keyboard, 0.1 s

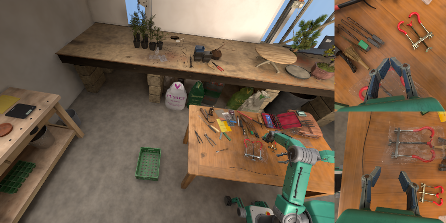R 1022 1122 431, -52 84 16, 29 0 96, 46. L 996 1150 626, 28 91 31, 74 0 -67, 3. Base. Camera 2086, 5 78 63, 100 -6 0

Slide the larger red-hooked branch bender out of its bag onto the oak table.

L> a2 r12 s1 x2
